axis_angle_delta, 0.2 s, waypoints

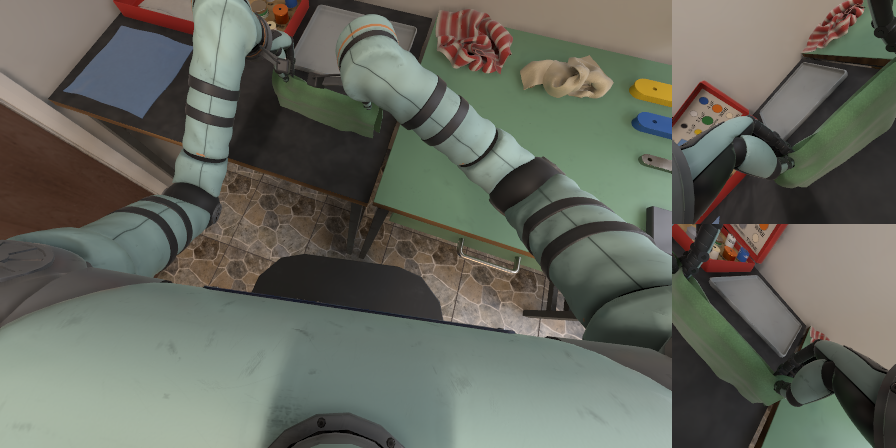R 496 5 123, -1 1 -100, 98 -21 -1, 1, tips 11 39 101, 19 48 106, 4 55 105. L 545 181 123, 0 0 -100, -98 21 0, 0, tips 11 -39 102, 18 -46 106, 3 -54 104. Base. Head 8 66. Camera 109 9 548, 29 6 -95, 14 -99 -2

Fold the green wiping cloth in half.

right position: -0.7 0.2 1.2; rotation: -0.81 0.49 -0.32 0.2; gripper: 0.0; thumb: 0.6 2.2 -1.3; index: -0.3 -2.3 -1.2; middle: 0.0 -1.1 -0.4
left position: -0.7 0.2 1.2; rotation: 0.30 0.95 -0.10 0.2; thumb: 0.6 -2.6 -1.5; index: -0.2 2.4 -1.3; middle: 0.0 0.8 -0.3
base: 0.0 0.0 0.0
